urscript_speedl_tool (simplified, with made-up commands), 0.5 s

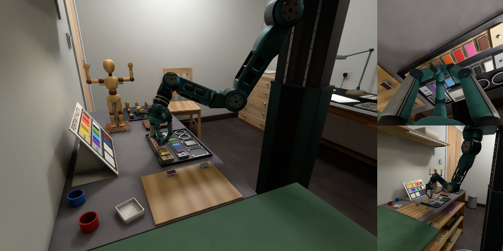R -115 368 750, 0 100 0, 60 0 80, 0, tips 0 -6 153, 7 4 152, -7 4 153. Base. Camera 1215, 0 37 93, 100 1 0

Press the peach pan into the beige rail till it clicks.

speedl(in_tool([-0.003, -0.003, 0.056, 0.00, 0.00, 0.00]), a=5)
rq_move(255)
set_thumb([0.000, 0.000, 0.000])
set_index([0.000, 0.000, 0.000])
set_middle([0.000, 0.000, 0.000])
set_base([0.000, 0.000, 0.000])
